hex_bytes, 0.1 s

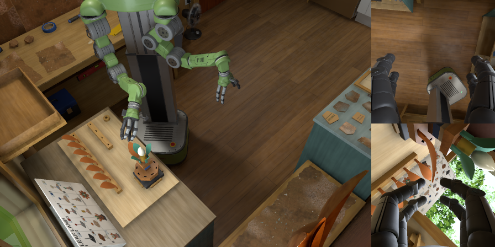R -376 1319 919, -19 39 -90, 54 -72 -43, 24, tips 18 -20 146, 18 20 146, -18 20 147, -18 -19 146. L 163 1421 1281, 18 98 -10, -70 5 -71, 126, tips 18 74 147, 18 -74 147, -18 -74 147, -18 74 147. Base. Camera 1540, -5 80 60, 100 6 0

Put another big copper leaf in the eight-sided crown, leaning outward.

71C78E83B76989D7BFC27800800800800800800800800800800800800800800800800800800000800800800800800800800800800800800800800800800
